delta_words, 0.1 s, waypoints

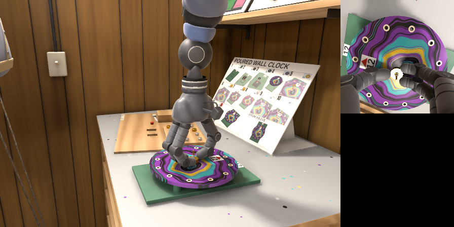R 57 293 610, 0 100 1, -83 1 -56, 18, tips 0 -25 158, 15 15 160, -15 15 160. Camera 337, 0 27 96, 100 0 0

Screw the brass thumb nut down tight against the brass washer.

R down 1 near 1 cw 13 close 4t500500500i500494500m500499499
